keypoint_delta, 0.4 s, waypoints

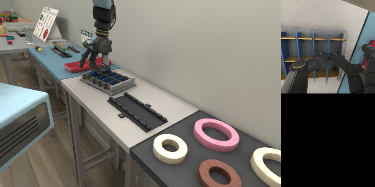R -193 324 850, -14 99 1, -78 -12 62, 0, tips 0 -11 174, 30 95 176, 0 9 176, -30 95 176. Camera 1262, 4 46 89, 100 -8 0

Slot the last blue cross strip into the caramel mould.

R500511500500499501500499501t500514493i500500500m500478489r500501500
